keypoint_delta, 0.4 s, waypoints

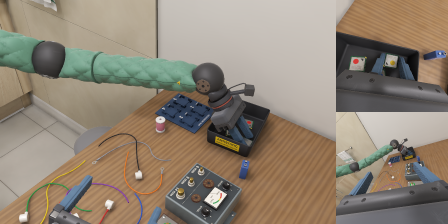R -68 443 301, 33 18 93, 92 18 -36, 110. L 231 669 663, 56 76 -32, -50 0 -87, 37. Camera 689, 1 65 76, 100 -2 0

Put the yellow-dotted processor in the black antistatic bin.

R500500500 L500489501492501486507501512
